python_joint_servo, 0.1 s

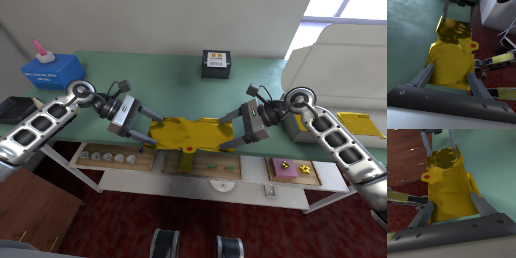R joints 33 32 -36 100 -95 76 -53, 430 -53 16, -2 77 -64, 100 2 0, 91. L joints 24 48 -27 101 -81 74 -64, 418 158 16, 3 -79 -61, -100 -3 0, 82. Torso joints 316. Base. Camera 116 8 404, 63 7 -77, 10 -99 0
right.servo_j([0.570, 0.562, -0.630, 1.739, -1.659, 1.323, -0.927])
right.gripper.move(0.091)
left.servo_j([0.420, 0.837, -0.478, 1.763, -1.410, 1.296, -1.122])
left.gripper.move(0.082)
torso.move(0.316)
base.move(0.000, 0.000, 0.000)

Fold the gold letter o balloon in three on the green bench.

right.servo_j([0.495, 0.602, -0.606, 1.855, -1.679, 1.308, -0.878])
left.servo_j([0.349, 0.883, -0.458, 1.849, -1.397, 1.268, -1.116])
torso.move(0.315)
